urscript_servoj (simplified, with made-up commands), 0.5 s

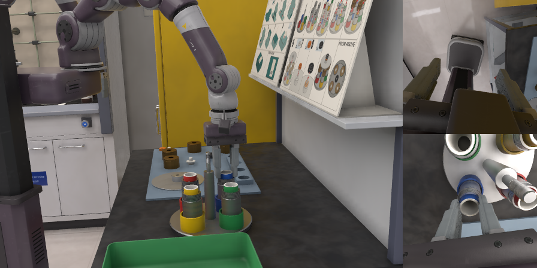R joints 106 54 28 66 0 32 -131, -70 -635 113, 0 0 -100, -41 91 0, 30. L joints -27 36 13 102 0 29 27, 412 4 232, 0 0 -100, 0 -100 0, 94. Torso joints 893. Base. Camera -1024 -873 442, 93 29 -23, 29 -96 -4
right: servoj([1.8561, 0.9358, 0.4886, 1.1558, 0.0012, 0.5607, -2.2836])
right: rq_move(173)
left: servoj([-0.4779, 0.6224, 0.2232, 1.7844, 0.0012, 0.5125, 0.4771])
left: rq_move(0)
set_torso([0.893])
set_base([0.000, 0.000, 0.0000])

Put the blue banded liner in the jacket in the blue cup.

right: servoj([1.8554, 0.9366, 0.4876, 1.1549, -0.0014, 0.5629, -2.2808])
right: rq_move(132)
set_base([0.000, 0.000, 0.0002])
